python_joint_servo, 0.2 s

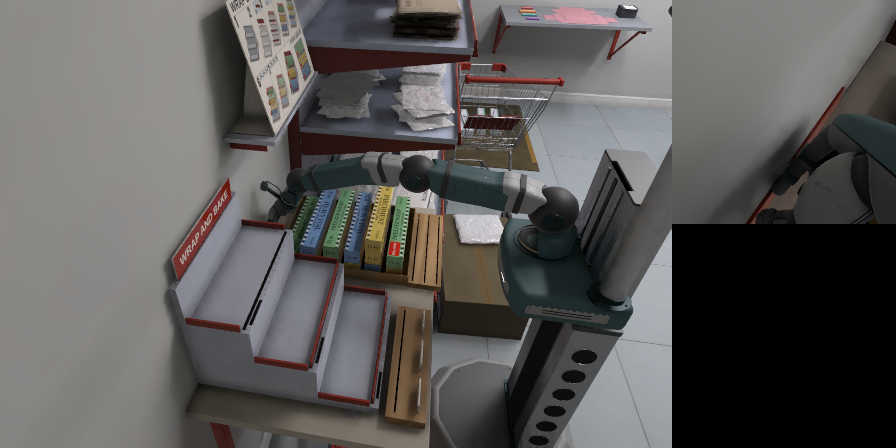R joints 9 78 34 41 83, 853 -94 903, 39 54 -74, 23 -84 -49, 7, tips 15 31 124, 16 63 125, 7 43 74. Torso joints 689. Base. Camera 407 986 1845, 15 -77 -62, -98 -19 -1
arm.servo_j([0.162, 1.368, 0.586, 0.716, 1.449])
arm.gripper.move(0.007)
arm.move_thumb(0.015, 0.031, 0.124)
arm.move_index(0.016, 0.063, 0.125)
arm.move_middle(0.007, 0.043, 0.074)
torso.move(0.689)
base.move(0.000, 0.000, 0.000)

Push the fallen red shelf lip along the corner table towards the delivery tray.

arm.servo_j([0.164, 1.382, 0.568, 0.728, 1.448])
arm.gripper.move(0.013)
arm.move_index(0.014, 0.075, 0.127)
